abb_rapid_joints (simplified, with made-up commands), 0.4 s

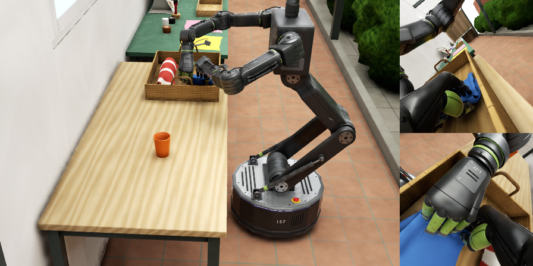R joints 80 23 -85 81 91 -72 -33, 499 -45 39, -1 -29 -96, 2 96 -29, 4, tips 16 37 122, 21 54 125, 4 57 126, -14 60 123, -30 62 111. L joints 70 34 -88 102 104 -36 -40, 411 -43 35, 0 -31 -95, 1 95 -31, 22, tips 16 -29 125, 22 -63 128, 2 -68 129, -15 -72 127, -33 -71 113. Torso joints 356. Base. Camera 386 2223 1061, 2 -86 -51, -100 -3 1
T_ROB_R: MoveAbsJ [79.7,22.9,-84.8,80.6,91.1,-72.5,-33.0], v10, fine, tool0;
T_ROB_R: g_MoveTo 3.7;
T_ROB_R: Set_thumb [16.2,36.9,122.0];
T_ROB_R: Set_index [21.2,54.4,125.4];
T_ROB_R: Set_middle [3.8,56.8,125.6];
T_ROB_R: Set_ring [-13.6,60.2,122.7];
T_ROB_R: Set_little [-29.8,61.9,111.1];
T_ROB_L: MoveAbsJ [70.4,33.8,-87.8,101.5,103.9,-36.0,-39.7], v10, fine, tool0;
T_ROB_L: g_MoveTo 21.5;
T_ROB_L: Set_thumb [15.9,-28.8,125.4];
T_ROB_L: Set_index [22.1,-63.1,128.3];
T_ROB_L: Set_middle [2.3,-67.6,129.2];
T_ROB_L: Set_ring [-14.9,-71.5,127.0];
T_ROB_L: Set_little [-32.9,-70.5,112.6];
Set_torso [356.2];
Set_base [0.0,0.0,0.0];

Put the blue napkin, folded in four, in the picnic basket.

T_ROB_R: g_MoveTo 50.9;
T_ROB_R: Set_thumb [14.5,13.9,124.4];
T_ROB_R: Set_index [21.2,79.6,125.1];
T_ROB_R: Set_middle [3.8,79.8,124.6];
T_ROB_R: Set_ring [-12.8,80.3,121.7];
T_ROB_R: Set_little [-27.6,82.1,109.3];
T_ROB_L: MoveAbsJ [70.5,33.9,-87.8,101.6,103.8,-36.0,-39.7], v10, fine, tool0;
T_ROB_L: g_MoveTo 96.0;
T_ROB_L: Set_thumb [15.4,16.8,121.7];
T_ROB_L: Set_index [21.1,-106.1,124.0];
T_ROB_L: Set_middle [4.3,-106.5,125.4];
T_ROB_L: Set_ring [-12.5,-107.0,121.7];
T_ROB_L: Set_little [-28.2,-104.6,102.5];
